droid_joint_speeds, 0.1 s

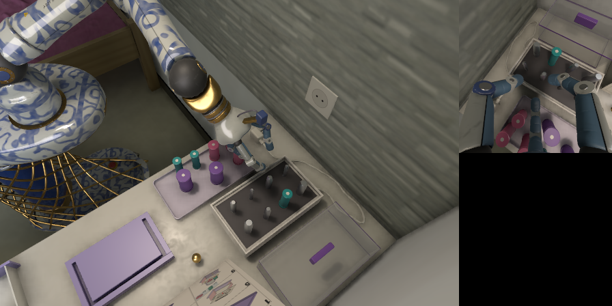R joints -21 64 -77 94 96 47 69, 657 -282 140, 56 -32 -76, -77 -55 -33, 47, tips 0 -32 146, 28 16 146, -27 16 146. Torso joints 448. Base. Camera 543 -632 749, 6 52 -85, 99 -13 0

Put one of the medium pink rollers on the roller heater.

[-0.63, -0.21, -0.11, 0.75, 0.26, -0.09, -0.48, 0.66, 0.000, 0.000, 0.000, 0.000, 0.000, 0.000, 0.000, 0.000, 0.000, 0.008, 0.000, 0.000, 0.00]
